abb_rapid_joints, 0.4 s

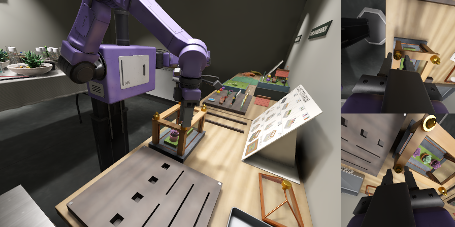R joints 157 -11 10 101 25 -64 164, 492 -134 145, 0 0 -100, -67 74 0, 34. L joints 95 36 100 122 -38 -122 -144, 368 66 149, 0 0 -100, 100 -5 0, 34. Torso joints 747. Base. Camera 689 -560 392, -47 77 -43, 84 54 7
T_ROB_R: MoveAbsJ [157.1,-11.4,10.0,101.3,25.3,-63.6,164.3], vmax, fine, tool0;
T_ROB_R: g_MoveTo 33.6;
T_ROB_L: MoveAbsJ [94.9,36.3,99.7,122.0,-37.8,-122.1,-143.6], vmax, fine, tool0;
T_ROB_L: g_MoveTo 33.6;
Set_torso [747.0];
Set_base [0.0,0.0,0.0];

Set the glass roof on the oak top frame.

T_ROB_R: MoveAbsJ [159.6,-4.0,14.8,98.3,18.4,-71.8,147.9], vmax, fine, tool0;
T_ROB_L: MoveAbsJ [102.5,53.3,102.7,123.0,-22.5,-132.0,-151.2], vmax, fine, tool0;
